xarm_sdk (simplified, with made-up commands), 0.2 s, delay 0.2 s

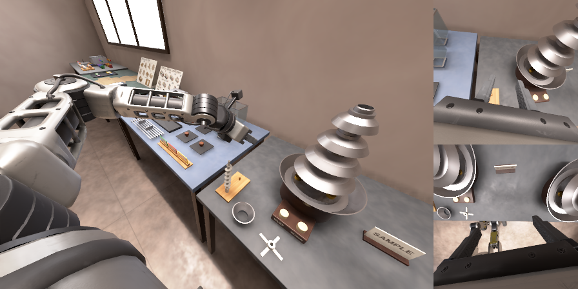R 387 -308 362, 0 0 -100, 0 -100 0, 110. L 519 167 290, 67 -36 -65, -47 -88 0, 45. Base. Head 31 38. Camera 113 46 573, 67 41 -61, 52 -85 0
right.set_servo_cartesian([387.3, -307.5, 362.0, -180.0, 0.0, 0.0])
right.set_gripper_position(850)
left.set_servo_cartesian([518.7, 166.9, 289.7, 179.7, -49.8, -27.7])
left.set_gripper_position(344)
base.move(0.0, 0.0, 0.0)
head.move(31.4, 37.8)

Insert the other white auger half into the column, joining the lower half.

right.set_servo_cartesian([387.5, -308.0, 361.7, -179.9, 0.0, 0.0])
left.set_servo_cartesian([519.6, 165.6, 289.6, 179.7, -49.9, -27.7])
base.move(-29.1, -1.2, 5.0)
